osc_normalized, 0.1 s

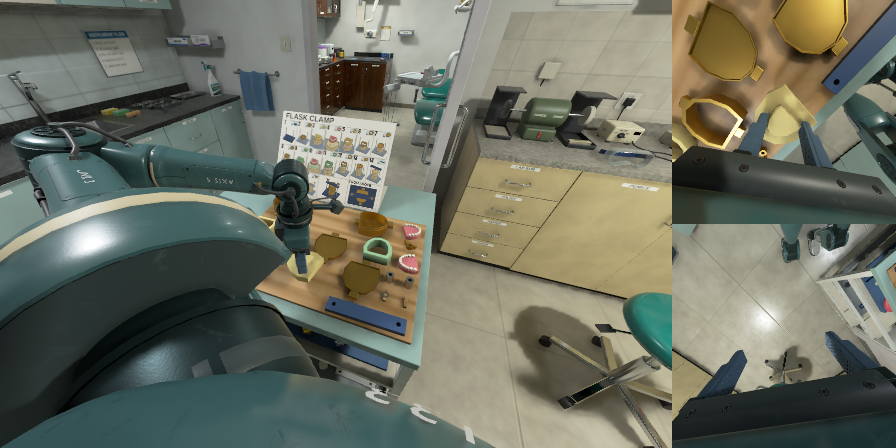R 384 -244 325, 0 0 -100, 0 100 0, 110. L 256 397 95, 0 -1 -100, -56 -83 1, 44. Base. Head 50 40. Camera 83 65 515, 49 59 -65, 77 -64 0

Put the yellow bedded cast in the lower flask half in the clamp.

[0.000, 0.000, 0.000, 0.000, 0.000, 0.000, -1.00, -0.037, 0.111, 0.099, 0.001, -0.001, 0.138, 0.35, 0.000, 0.000, 0.000, 0.000, 0.000]
